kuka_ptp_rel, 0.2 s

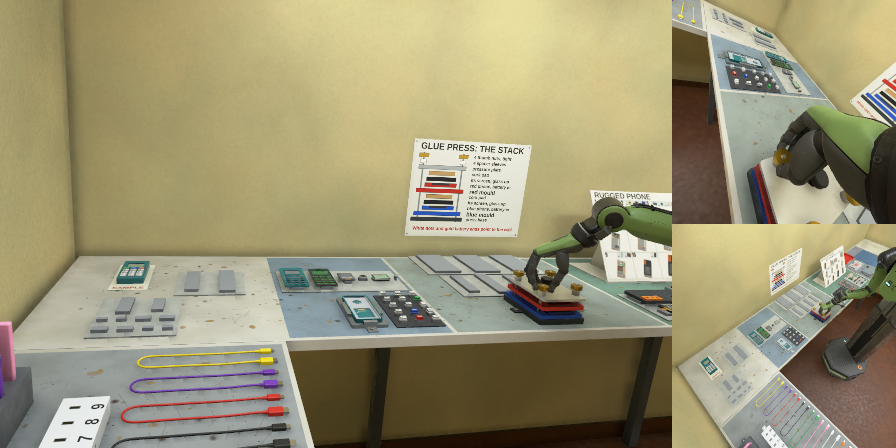R joints -20 10 120 -62 22, 376 -206 88, 3 7 -100, 97 -24 2, 17, tips 10 31 123, 22 63 125, 3 63 124, -12 60 122. Torso joints 825. Base. Camera 533 1052 478, 28 -93 -23, -95 -30 7

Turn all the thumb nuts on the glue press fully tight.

PTP_REL {A1 0.02, A2 0.18, A3 -0.13, A4 0.29, A5 2.51}
GRIP(2.5)
SET_thumb({thumb_x -6.6, thumb_y -17.7, thumb_z 11.3})
SET_index({index_x 0.3, index_y 8.7, index_z 4.6})
SET_middle({middle_x -0.8, middle_y 5.4, middle_z 2.0})
